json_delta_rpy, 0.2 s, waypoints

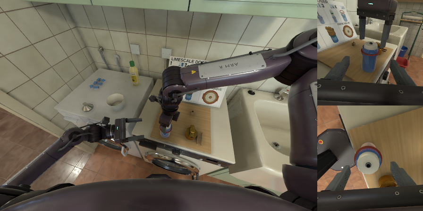R 402 -41 136, 2 -1 -100, 90 -44 2, 84. L 375 96 133, 21 -97 -14, -98 -22 0, 85. Base. Camera 131 3 620, 63 1 -78, 1 -100 0

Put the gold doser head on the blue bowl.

{"right": {"position": {"x": -3.4, "y": -34.1, "z": 8.4}, "rotation": {"roll": 0.3, "pitch": 0.6, "yaw": -10.6}}, "left": {"position": {"x": -0.2, "y": -0.5, "z": 0.0}, "rotation": {"roll": 0.1, "pitch": 0.0, "yaw": 0.0}}, "base": {"forward": -0.1, "left": -0.1, "turn_left": 0.0}}
